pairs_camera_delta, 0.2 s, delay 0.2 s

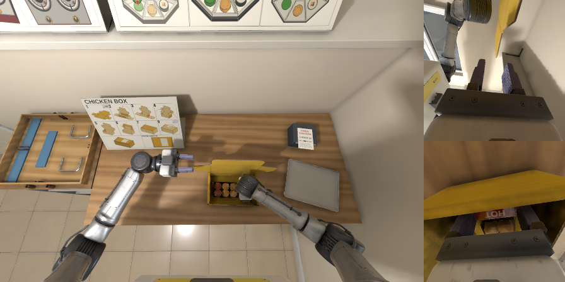R 158 239 820, 12 37 92, -3 93 -37, 79. L -80 85 629, 100 2 -2, 2 -93 36, 35. Base. Head 0 69. Camera 885, 0 -36 -93

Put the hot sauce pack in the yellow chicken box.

R: position x=+0 y=+0 z=+0 rotation rx=+0.0 ry=-0.1 rz=+0.0 grip=+15 | L: position x=+0 y=+0 z=+0 | base forward=+0 left=+0 turn_left=+0.0
